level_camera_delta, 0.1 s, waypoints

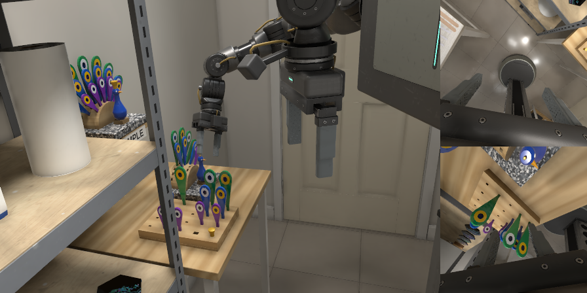R -77 479 1131, -14 86 -50, 77 41 49, 52. L 109 223 505, 0 100 0, -14 0 99, 110. Base. Camera 663, -3 38 92, 100 8 0

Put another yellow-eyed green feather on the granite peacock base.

R470500491507418558500 L500500500 B500500500
